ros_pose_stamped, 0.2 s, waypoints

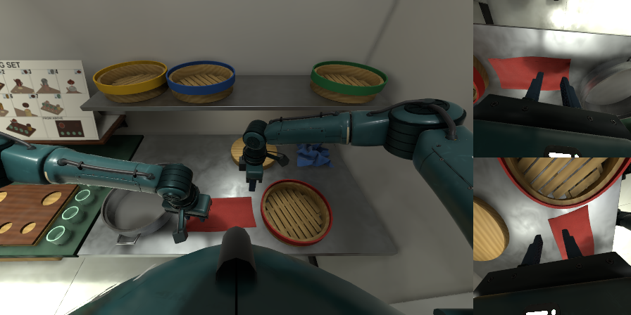R 468 -53 117, 0 0 -100, -100 3 0, 40. L 346 123 113, 12 0 -99, 16 99 2, 34. Base. Head 0 46. Camera 110 0 609, 70 0 -72, 0 -100 0
right_pose: {position: {x: 0.4683, y: -0.0527, z: 0.1169}, orientation: {x: -0.697, y: 0.717, z: -0.001, w: 0.000}}
right_gripper: {position: 0.0396}
left_pose: {position: {x: 0.3462, y: 0.1227, z: 0.1134}, orientation: {x: 0.080, y: 0.995, z: 0.003, w: 0.061}}
left_gripper: {position: 0.0345}
base: {forward: 0.0000, left: 0.0000, turn_left: 0.000}
head: {pan: -0.001, tilt: 0.800}

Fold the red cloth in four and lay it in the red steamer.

right_pose: {position: {x: 0.4715, y: -0.0458, z: 0.1158}, orientation: {x: -0.751, y: 0.660, z: 0.006, w: 0.000}}
left_pose: {position: {x: 0.3471, y: 0.1157, z: 0.1113}, orientation: {x: 0.062, y: 0.996, z: 0.000, w: 0.066}}
base: {forward: 0.0002, left: 0.0002, turn_left: 0.000}
head: {pan: 0.002, tilt: 0.798}
